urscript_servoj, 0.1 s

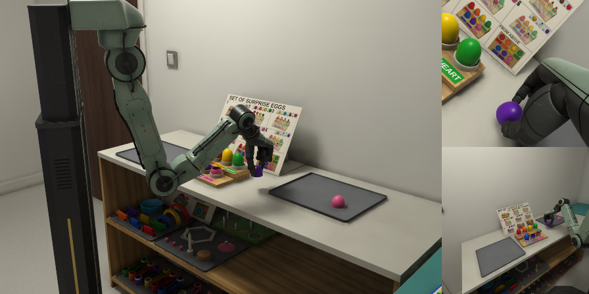R joints -3 8 122 21 -98 -27, 544 112 847, 1 0 -100, 78 63 1, 21, tips 20 28 148, 20 81 150, 9 54 75, -14 51 68. Torso joints 566. Camera 45 -1455 1468, 21 93 -31, 97 -23 -1
servoj([-0.0543, 0.1421, 2.1380, 0.3616, -1.7132, -0.4754])
rq_move(209)
set_thumb([0.020, 0.028, 0.148])
set_index([0.020, 0.081, 0.150])
set_middle([0.009, 0.054, 0.075])
set_ring([-0.014, 0.051, 0.068])
set_torso([0.566])

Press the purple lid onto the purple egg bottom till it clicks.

servoj([-0.1661, 0.0553, 2.2618, 0.3067, -1.7313, -0.3785])
rq_move(243)
set_thumb([0.022, 0.045, 0.144])
set_index([0.022, 0.065, 0.146])
set_middle([0.009, 0.053, 0.076])
